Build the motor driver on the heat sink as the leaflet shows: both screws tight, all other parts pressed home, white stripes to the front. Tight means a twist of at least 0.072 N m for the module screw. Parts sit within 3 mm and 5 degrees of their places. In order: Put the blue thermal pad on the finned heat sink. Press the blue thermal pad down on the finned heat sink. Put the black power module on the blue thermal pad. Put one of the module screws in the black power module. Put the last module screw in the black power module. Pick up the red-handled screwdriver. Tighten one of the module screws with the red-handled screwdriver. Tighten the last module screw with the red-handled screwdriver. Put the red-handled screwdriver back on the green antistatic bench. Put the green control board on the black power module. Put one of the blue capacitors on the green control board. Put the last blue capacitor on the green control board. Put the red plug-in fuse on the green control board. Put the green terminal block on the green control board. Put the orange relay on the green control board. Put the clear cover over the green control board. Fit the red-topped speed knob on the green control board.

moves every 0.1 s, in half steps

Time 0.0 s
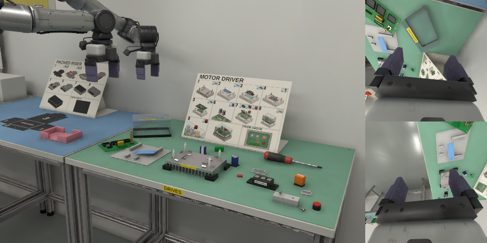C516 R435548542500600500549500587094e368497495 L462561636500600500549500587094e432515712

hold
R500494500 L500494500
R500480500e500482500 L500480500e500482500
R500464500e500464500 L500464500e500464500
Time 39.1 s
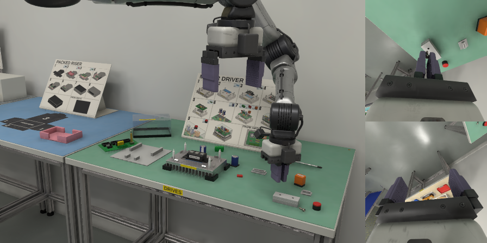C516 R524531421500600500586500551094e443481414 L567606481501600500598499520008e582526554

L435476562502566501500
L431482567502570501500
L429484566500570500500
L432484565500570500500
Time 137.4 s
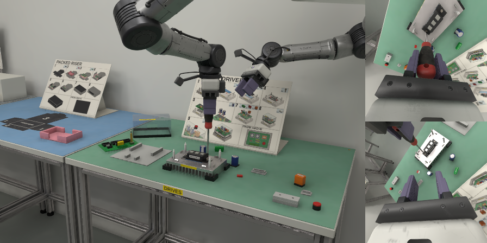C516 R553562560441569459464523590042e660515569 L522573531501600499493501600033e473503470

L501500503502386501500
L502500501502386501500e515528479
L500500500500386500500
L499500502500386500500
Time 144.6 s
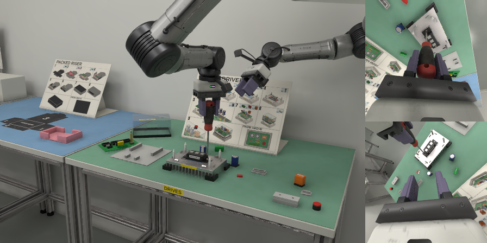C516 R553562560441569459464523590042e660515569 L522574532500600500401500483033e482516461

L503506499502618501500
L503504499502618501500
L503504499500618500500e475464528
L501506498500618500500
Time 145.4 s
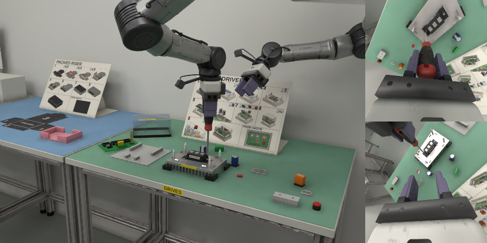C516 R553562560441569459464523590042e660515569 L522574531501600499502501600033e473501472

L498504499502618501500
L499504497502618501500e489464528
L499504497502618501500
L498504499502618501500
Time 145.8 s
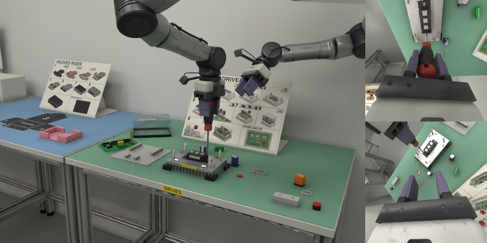C516 R553562560441569459464523590042e660515569 L522574531501600498578501562033e471494478

L498504499502616501500
L498504499502618501500
L499504502502618501500
L499504502502610501500
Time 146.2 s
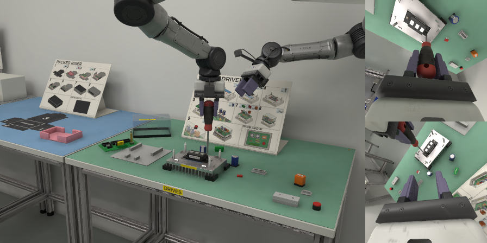C516 R553562560441569459464523590042e660515569 L522575531500600498598500480033e470487484

L498504499502568501500
L498504499502524501500
hold
hold
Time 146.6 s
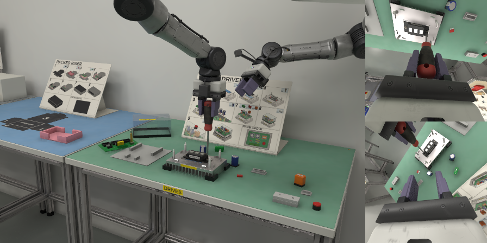C516 R553562560441569459464523590042e660515569 L522575531499600499587500452033e470485486

L500498500502494501500
L500492500502480501500
L500490500500442500500
L500494500500406500500
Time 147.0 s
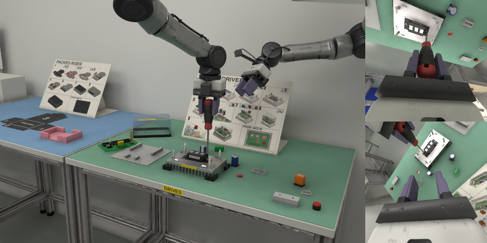C516 R553562560441569459464523590042e660515569 L522573531499600499596500472033e469486484

L501498498500390500500
L503500499500388500500e501526475
L502500501500386500500
L502500501500386500500
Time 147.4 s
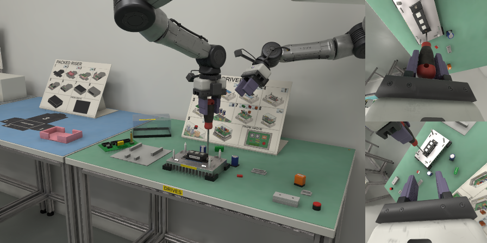C516 R553562560441569459464523590042e660515569 L522573531501600499585500553033e470492479

L500500500499386502500
L500500500499386502500
L501500503500386500500
L501500503500388500500
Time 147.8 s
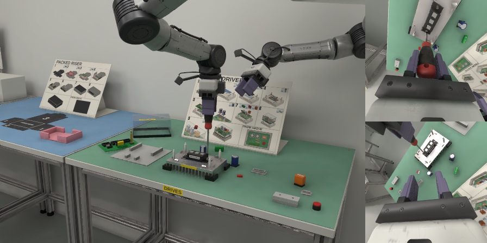C516 R553562560441569459464523590042e660515569 L522573531501600499514501599033e472499473

L499500502500388500500
L500500500502386501500e513528479
L500500500500386500500
L499500502500386500500
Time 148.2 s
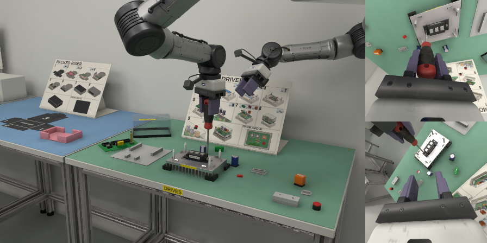C516 R553562560441569459464523590042e660515569 L522573531501600500434500575033e475506467

L499500502500386500500
L500500500500386500500
L500500500500388500500
L497500501499386502500
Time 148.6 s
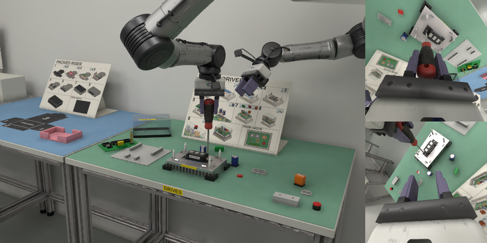C516 R553562560441569459464523590042e660515569 L522573532501600501400501498033e480514462

L498500499499386502500e527530481
L500500500500386500500
L498502499500388500500
L500506500500396500500
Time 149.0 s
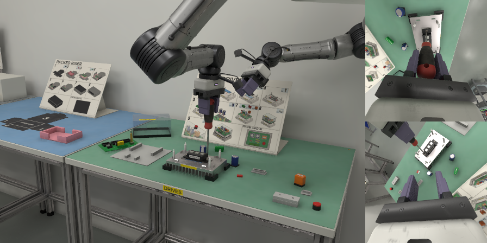C516 R553562560441569459464523590042e660515569 L522573532500600501437500423033e487521458

L500510500500434500500
L500512500500486500500
L500508500502546501500
L502506501502592501500e463468518
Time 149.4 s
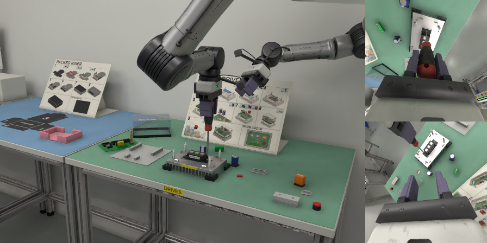C516 R553562560441569459464523590042e660515569 L521574532500600500448500414033e489523457

L502506501502614501500
L502506501500618500500
L502506501502618501500
L503506499502618501500
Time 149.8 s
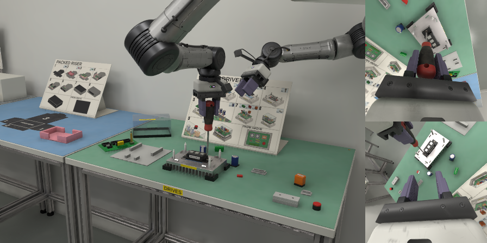C516 R553562560441569459464523590042e660515569 L522575532500600500401500483033e481515462

L503506499502618501500
L503506499502618501500
L501506498500618500500e477464526
L501506498502616501500
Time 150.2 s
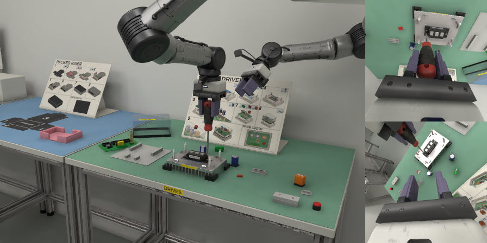C516 R553562560441569459464523590042e660515569 L522575532501600500424501565033e476508467

L501506498502618501500
L501506498502618501500
L499506497502618501500
L499506497502618501500
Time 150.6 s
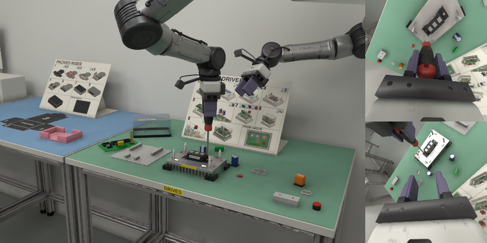C516 R553562560441569459464523590042e660515569 L522575531501600499502501600033e473501472

L499506497502618501500e489464530
L499506497502618501500
L498506499502618501500
L498506499502618501500
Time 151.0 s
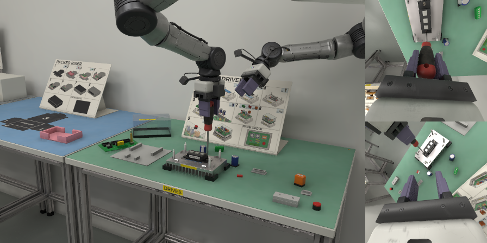C516 R553562560441569459464523590042e660515569 L522575531501600498578501562033e470493479

L498506499502618501500
L498506499502618501500
L498506499502618501500
L498506499502610501500
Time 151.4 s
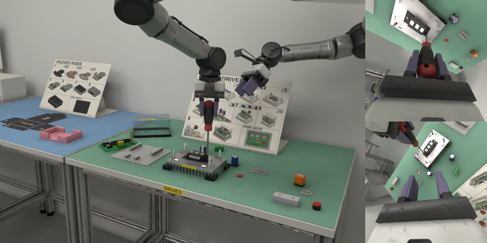C516 R553562560441569459464523590042e660515569 L522575531500600498598500479033e470486485

L498506499502568501500
L500506500502524501500
L500506500502506501500
hold
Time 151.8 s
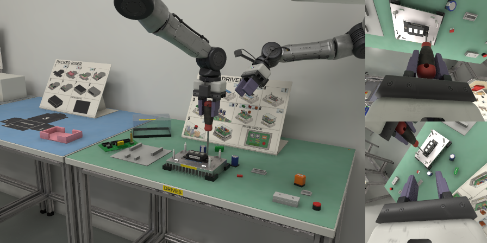C516 R553562560441569459464523590042e660515569 L522575531499600499587500451033e470484487

hold
L498498499502492501500
L498492499502478501500
L500490500500442500500
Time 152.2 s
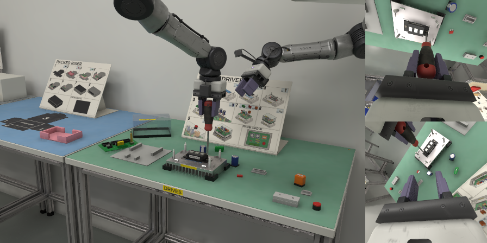C516 R553562560441569459464523590042e660515569 L522574531499600499591501458033e469484486

L500494500500406500500
L503498499500390500500
L501500498500388500500e501526475
L500500500500388500500
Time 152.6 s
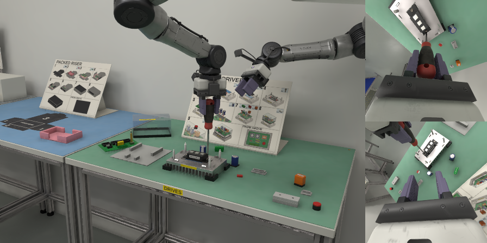C516 R553562560441569459464523590042e660515569 L522573531500600499594500534033e469490481

L502500501500386500500
L502500501500386500500
L502500501499386502500
L500500500499386502500
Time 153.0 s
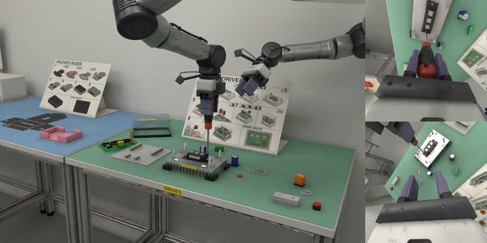C516 R553562560441569459464523590042e660515569 L522573531501600499535501594033e471497475

L499500502502388501500
L499500502502386501500
L501500503500386500500e513528479
L502500501500386500500
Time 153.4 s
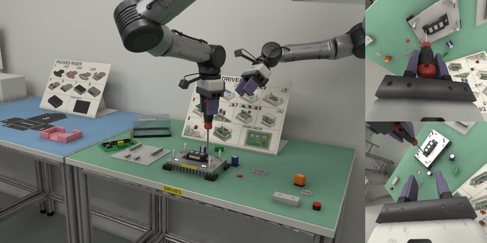C516 R553562560441569459464523590042e660515569 L522573531501600500451500587033e474504469

L499500502500386500500
L500502500500386500500
L499500502500386500500
L497500501500388500500
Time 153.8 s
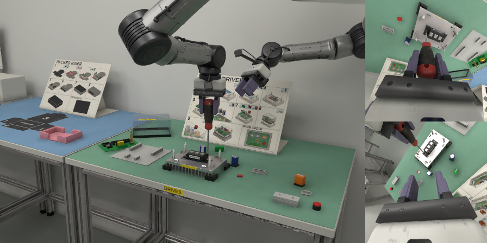C516 R553562560441569459464523590042e660515569 L522573532501600501402501519033e478511464

L498500499500388500500e521530479
L501500498500386500500
L500500500499386502500
L498502499499386502500
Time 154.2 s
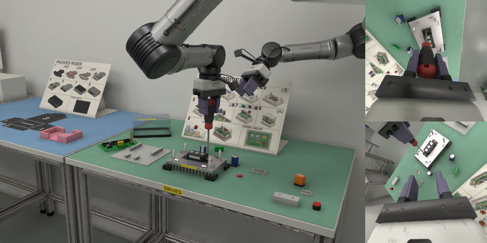C516 R553562560441569459464523590042e660515569 L522573532500600501422500438033e484518459

L498504499500394500500
L501510498500434500500e521518488
L500512500
L499508502
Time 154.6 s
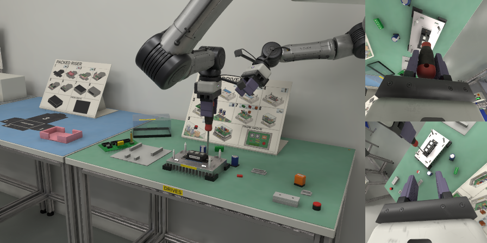C516 R553562560441569459464523590042e660515569 L522574531499600500462500407033e489523457

hold
hold
L500506500502550501500
L502506501502598501500
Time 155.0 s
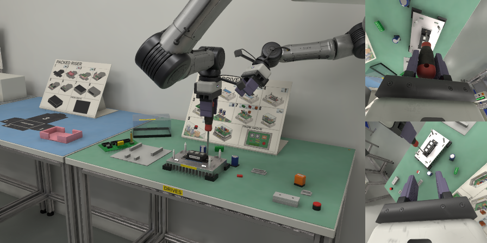C516 R553562560441569459464523590042e660515569 L522575532499600500449500414033e488522458

L502506501502616501500
L502506501502618501500
L502506501503618499500
L502506501503618499500e470462524
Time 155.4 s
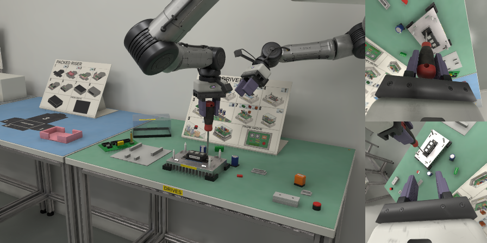C516 R553562560441569459464523590042e660515569 L522575532500600500401500483033e481515462

L503506499502618501500
L503506499502618501500
L503506499502618501500
L501506498502618501500
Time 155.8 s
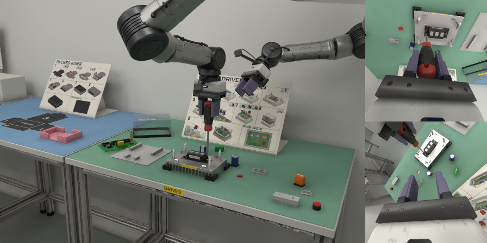C516 R553562560441569459464523590042e660515569 L522575532501600500424501565033e476507468

L501506498502618501500
L499506497502618501500
L499506497502618501500e485464529
L499506497502618501500
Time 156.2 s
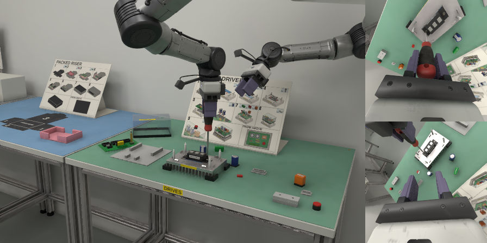C516 R553562560441569459464523590042e660515569 L522575531501600499502501600033e472500473

L499506497502618501500
L499506497502618501500
L498506499502618501500
L498506499502618501500
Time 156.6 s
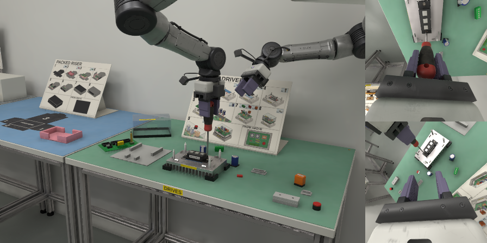C516 R553562560441569459464523590042e660515569 L522575531501600498578500562033e470493479

L498506499502616501500
L500506500502618501500
L500506500502618501500e500462535
L498506499502610501500
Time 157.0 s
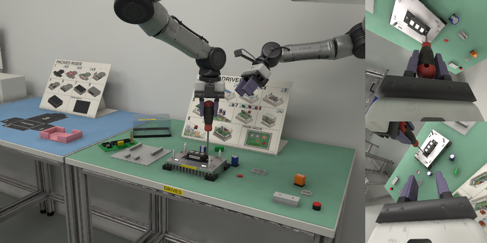C516 R553562560441569459464523590042e660515569 L522575531500600498598500481033e470485486

L502500501500460500500e500516485
hold
L501500498
hold
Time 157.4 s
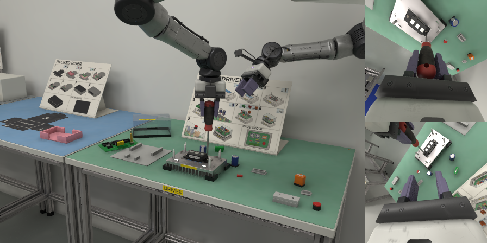C516 R553562560441569459464523590042e660515569 L522575531500600499600500498033e470487484

hold
L498504499500524500500
L498506499500546500500
L498506499500554500500
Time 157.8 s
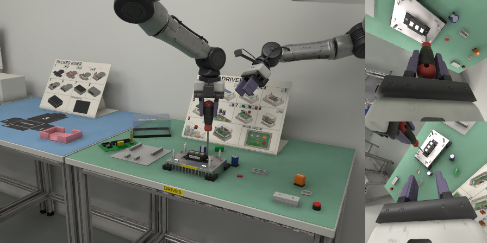C516 R553562560441569459464523590042e660515569 L522575531500600498598500481033e470486485

L499506497502554501500
L501500498500496500500
L502500501
hold
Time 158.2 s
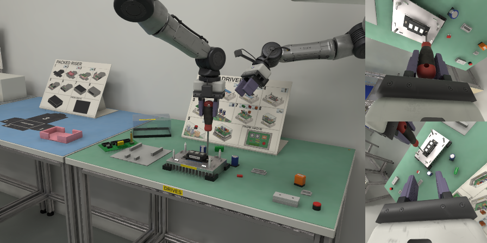C516 R553562560441569459464523590042e660515569 L522575531500600499596500474033e470485486

hold
hold
L500498500500498500500
L500496500502494501500
L498494499502498501500
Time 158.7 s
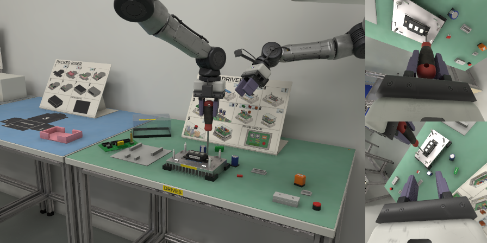C516 R553562560441569459464523590042e660515569 L522574531500600499597500475033e470485486

R500500500501498498500 L500492500
L500486500
R499498502 L499480502500496500500
L499466502498492499500
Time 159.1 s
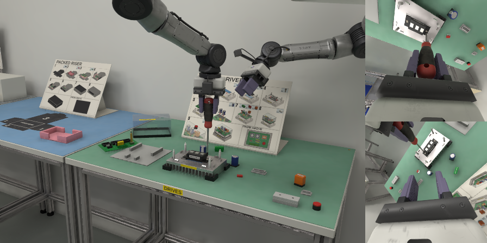C516 R553562560442570459463523590042e660515570 L522572531500600499597500476033e469484485

L501456503494484500500
R500500500503500499500 L500464508485464502500
L502480513478444504500
R499500502 L504490516475436505500
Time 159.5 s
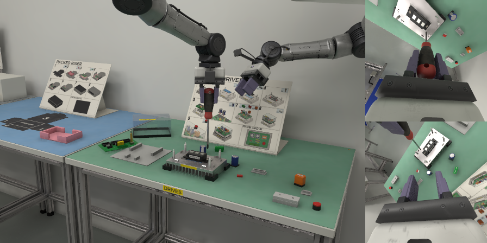C516 R553562560442571459464522590042e660515570 L522564533500599489600500502033e469482487

R499500502500498500500 L504490514474434502500
L504490514475434501500
L505490516475436499500e510504514
R502500501501500498500 L507492517476434495500
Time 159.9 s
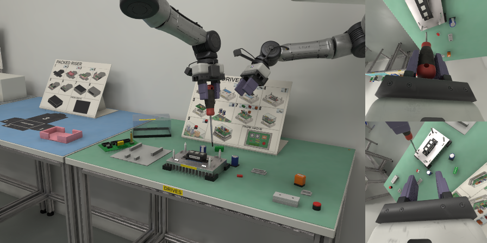C516 R553562561442571459463522590042e659515570 L523562536510595471587506550033e472484491

L507492519478434491500
L507492517479434487500
R500500500 L509492519481434486500
L508494521482436484500
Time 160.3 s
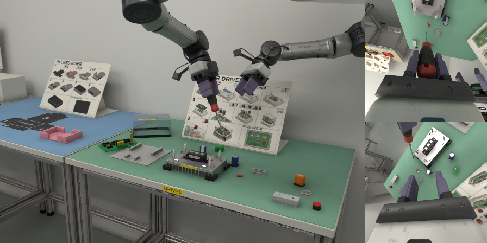C516 R553562561443571459463522590042e659514570 L525560540534588467552511585033e473487489

L508494521485436481500e494516477
L507494523488434477500e491516468
L507496525491434476500e491520462
L509496526493434477500e492522458
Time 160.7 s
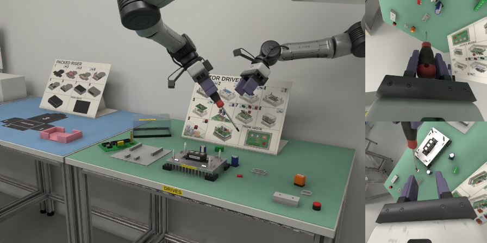C516 R553561561443571459463522590042e659514570 L526559545561578483507516598033e471491483

R500500500 L507496525494436477500e493522456
L504496522498446480500e493518460
L503498518498456485500
L502498513499472489500
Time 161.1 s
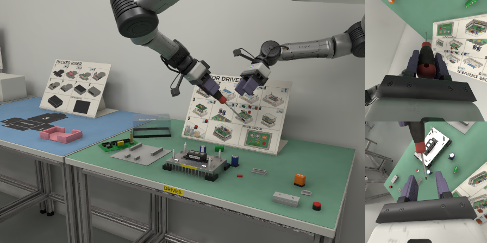C516 R553561561443571459463522590042e659514570 L527559550573568509469521593033e470496475

L502498507500486494500
L501498503499494497500
L500500500
hold
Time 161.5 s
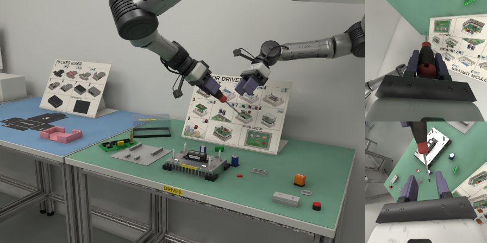C516 R553561561443571459463522590042e659514570 L528558551574565514463523590033e470496473

hold
hold
R476500490501500498500
R450500480
R435504474503500499500
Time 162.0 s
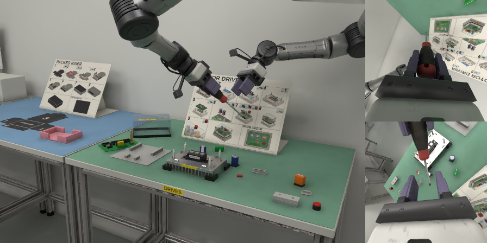C516 R547561559444572459463522590042e654515570 L528558551574566514464523590033e470496473

R437512472503500497500
R449522474 L500500500501498498500
R465528479
R479524487
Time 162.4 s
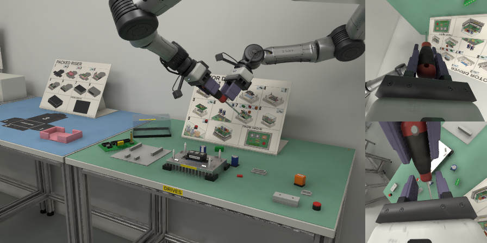C516 R536566553445573460463522590042e642518567 L527559551575565514463523590033e470497473

R488514492
R495508496
hold
hold
